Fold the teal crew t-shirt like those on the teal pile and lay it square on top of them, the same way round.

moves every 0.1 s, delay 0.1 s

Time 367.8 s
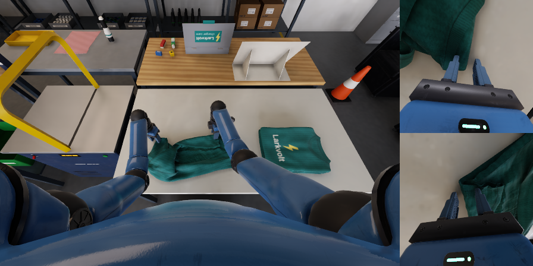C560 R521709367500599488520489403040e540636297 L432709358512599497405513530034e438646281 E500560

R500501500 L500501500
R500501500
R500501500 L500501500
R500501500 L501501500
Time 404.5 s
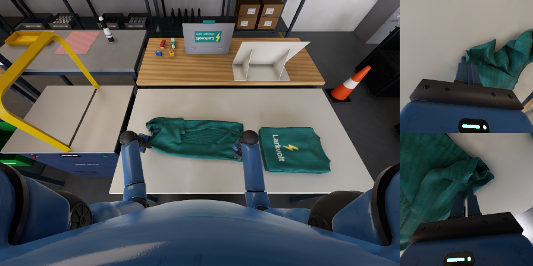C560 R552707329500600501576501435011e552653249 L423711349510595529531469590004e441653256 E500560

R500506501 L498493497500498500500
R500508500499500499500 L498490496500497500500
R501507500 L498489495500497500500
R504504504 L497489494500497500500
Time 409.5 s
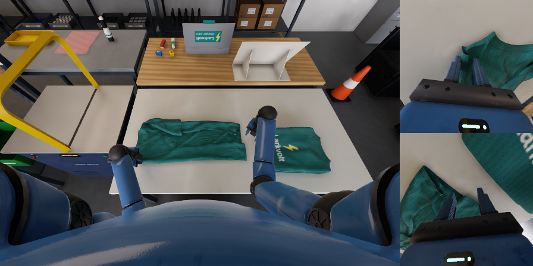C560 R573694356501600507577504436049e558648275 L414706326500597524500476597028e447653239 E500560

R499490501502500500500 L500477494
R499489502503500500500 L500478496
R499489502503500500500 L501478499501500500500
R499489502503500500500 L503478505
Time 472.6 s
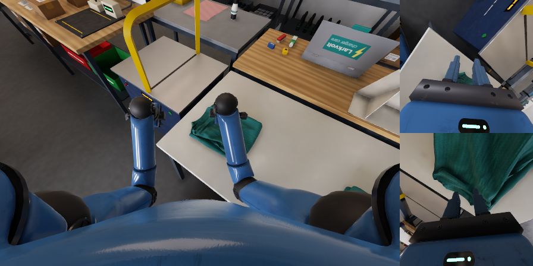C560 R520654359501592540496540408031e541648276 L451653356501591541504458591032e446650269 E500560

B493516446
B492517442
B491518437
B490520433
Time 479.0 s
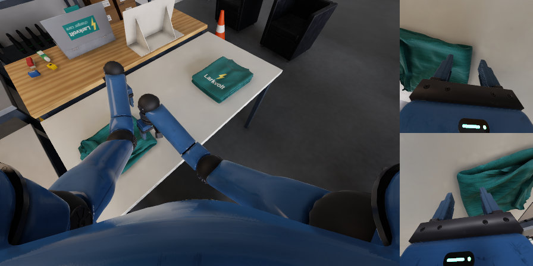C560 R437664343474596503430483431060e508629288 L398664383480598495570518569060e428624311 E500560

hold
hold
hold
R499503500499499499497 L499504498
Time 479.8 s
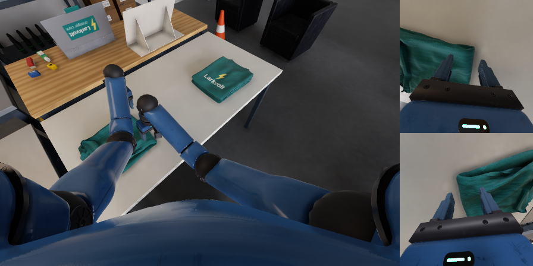C560 R436667343476597500430483430057e506628289 L396667382481598494570518569060e427625310 E500560

R498511499497500497500 L497511496
R499512499498500497500 L498512497499500499500
R499512499498499498500 L499513498
R499512500498499499500 L499512498
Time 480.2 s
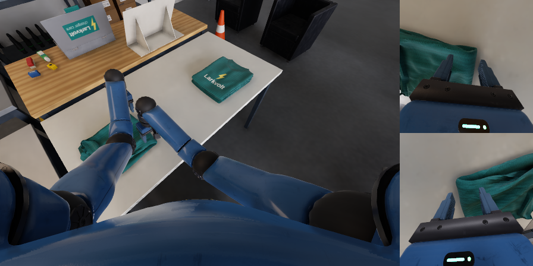C560 R435672343480598496430483431057e504625291 L395672380483598493570518569060e427626308 E500560

R499512501498500498500 L500512498500500499500
R500512500 L500512499
R500511500499499499500 L500512500
R500511500499499499500 L500511499499500500500
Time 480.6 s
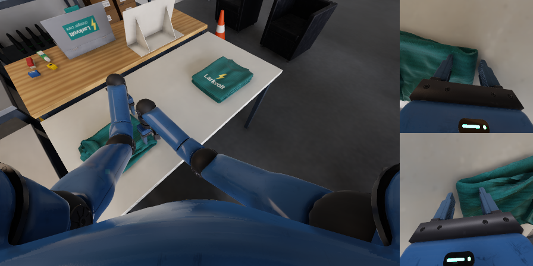C560 R435678343483598493430483431057e503623292 L395678380484598492570517569060e427627308 E500560

R499508500 L500509499
R500505499 L500504500
L500501500
hold
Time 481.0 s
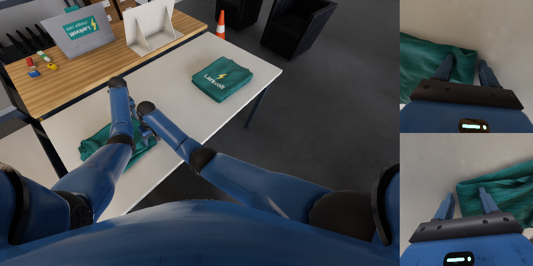C560 R434681343483598492430483430057e502622293 L395681380484598491570518569060e427627308 E500560

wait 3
R500500500
R500501500 L500501500
R500502500 L500502500
hold
R500501500 L500501499
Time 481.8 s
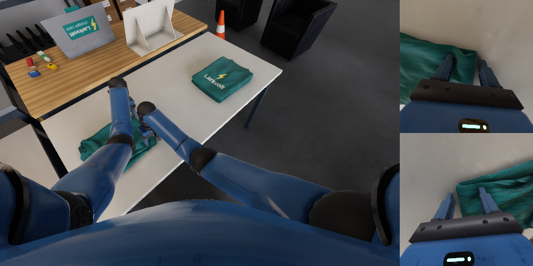C560 R434682343483598492430483430057e502622293 L395682380483598492570518569060e427627308 E500560

R500501499 L500501499
R500502499 L500501499
L500501500
R499501500 L500502500
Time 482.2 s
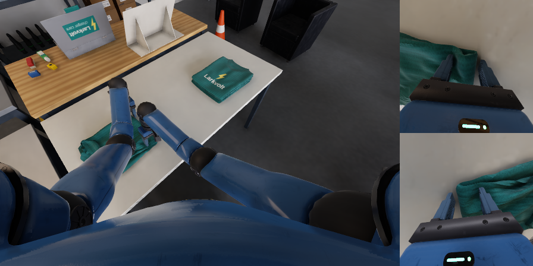C560 R434682343483598492430483430057e502622293 L395682380483598492570518569060e427627308 E500560

R499501500
R500502500 L500502499
hold
R500501500 L499502499
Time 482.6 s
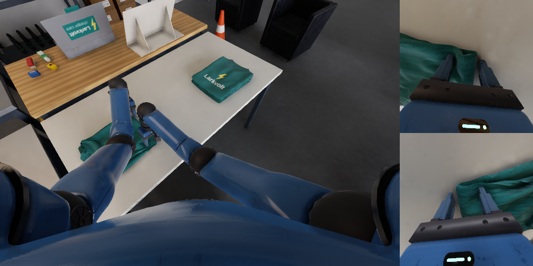C560 R434683343483598492430483430057e502622293 L395683380483598492570518569060e427627308 E500560

R500502499
L499503500500500500497
R500503499499500499500
hold
hold
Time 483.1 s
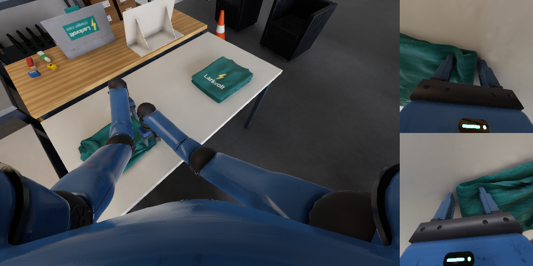C560 R434683343484598492430483430057e501622293 L395683380484598492570517569057e426627308 E500560

R499503499
hold
hold
hold
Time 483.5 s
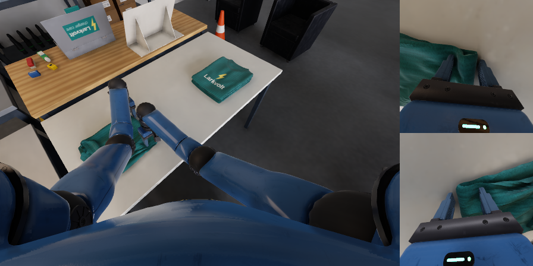C560 R434683343484598492430483430057e501621294 L394683380484598492571517569057e426627308 E500560

R499503499499500501497 L499503500500500500497
R499503499499501501500 L499503500499499500500
L499502500499499501496
hold
R499502499498500501497 L499503499499500501497
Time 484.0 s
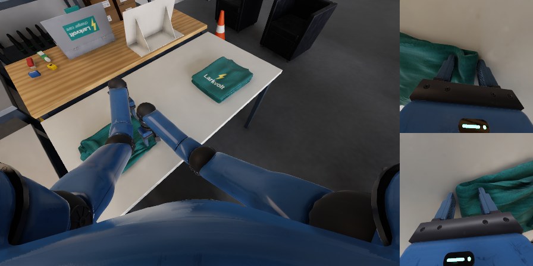C560 R434683343484598492430483431055e501621294 L394683380484598491570518569053e426626308 E500560

hold
R499502499499500501497 L499502499499500501497
R499503499499500502500 L499503499
R499502499498500502497 L499503499499500501497
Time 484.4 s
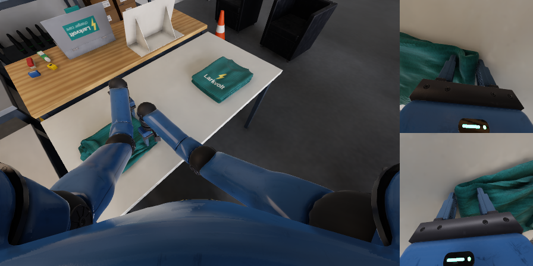C560 R434683343483598491430481431049e501621294 L394683380483598490570519569048e426626308 E500560

R498503499 L498504499
R498503499499500501497 L498504499498500501497
R498504498499500502500 L498504498498500502500
R498504498498500502497 L498504498498500502497
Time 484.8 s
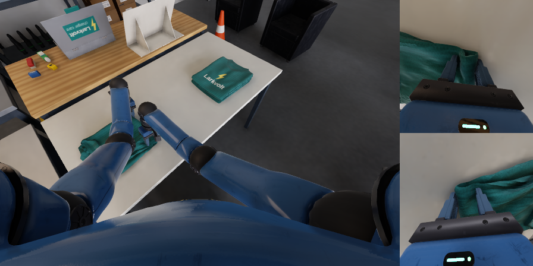C560 R433683343481598489430479431044e501621294 L394683380482598489570521569043e426626309 E500560

L498504498
R497503498498500501497 L498504498498500501497
R497503498498500502500 L497504498498500502500
R497503498498500503497 L497503498498500502497
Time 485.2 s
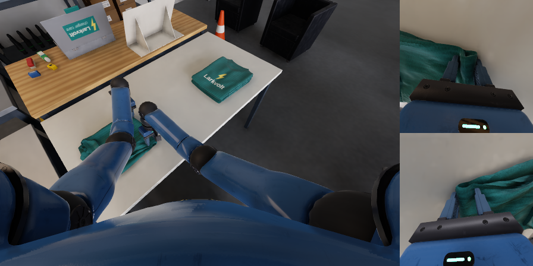C560 R433683343480597488431477432039e502621294 L394683379480597487569523568038e426625310 E500560

R497503498498500502500 L497504498498500502500
R497503499498500502497 L498503499498500502497
R497504498497500503500 L497503498498500502500
R497503499497500503497 L497503499498500502497
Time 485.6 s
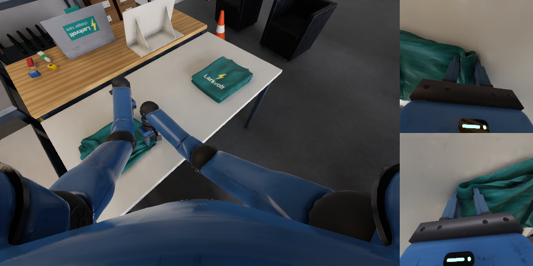C560 R433683342478596485431474432034e502621295 L393683379477596485568526568033e427625311 E500560

L498504499498500502500
R497503499498500503497 L498504499498500502497
R497503498497500503500 L498504499497500502500
R498503499497500503497 L497504499497500502497
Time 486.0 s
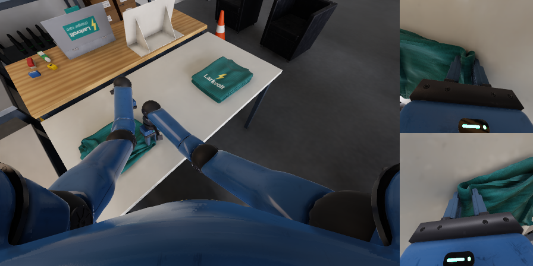C560 R433683342475595483432470433029e503621296 L393683379475595483568530567028e427624312 E500560

L497504499498500502500
R498503499499500501497 L498504499499500501497
hold
R498503500500500500497 L498504499500500500497
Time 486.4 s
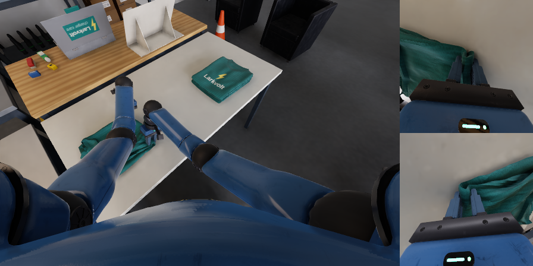C560 R432683342473594481433467434023e503621296 L393683379473594481567533567024e427622313 E500560

hold
R498503500500500500497 L498504499500500500497
hold
R499502500500500501497 L499504500
